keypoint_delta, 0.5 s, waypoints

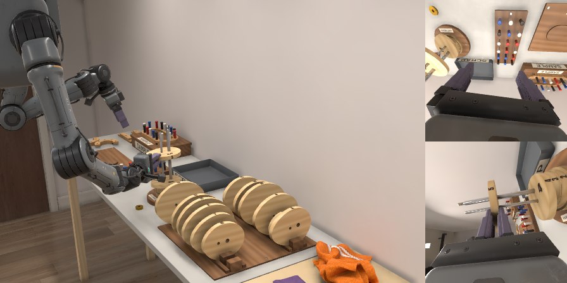R -230 644 1847, 37 0 93, 0 100 0, 13. L -381 558 2075, 32 94 11, -33 0 94, 94. Base. Camera 818, -1 30 95, 100 4 0

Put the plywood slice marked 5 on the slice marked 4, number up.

R500578500499489500499511500 L500500500 B500500500
